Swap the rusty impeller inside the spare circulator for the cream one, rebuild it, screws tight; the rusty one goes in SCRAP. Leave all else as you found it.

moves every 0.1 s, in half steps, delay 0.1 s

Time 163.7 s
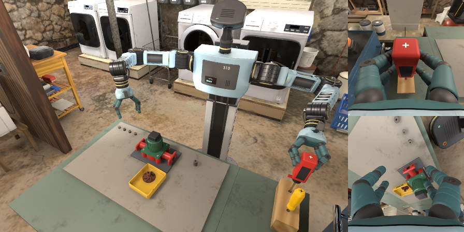C537 R440645449509598481590500543080t519452631i519548631m481548631r481452632e442605534 L608637357455545423414500550035t520525630i519474631m481475631r481526631e682619459

L501538504e500504502
L501536504e498506498
L501530504e498508498
L501524504
hold
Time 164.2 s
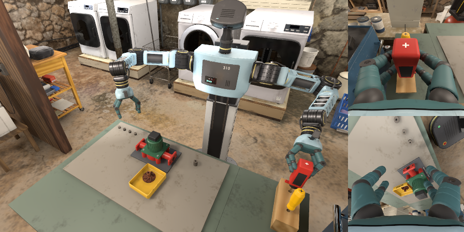C537 R440645449509598481590500543080t519452631i519548631m481548631r481452632e442605534 L608646357455545423414500550035t520525630i519474631m481475631r481526631e682620459

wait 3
L500500502
hold
Lt499483495i500526491m500525491r500474491
L500498502t500501500i500501500m500499500r500499500
L503486508t500502500i500498500m500498500r500502500
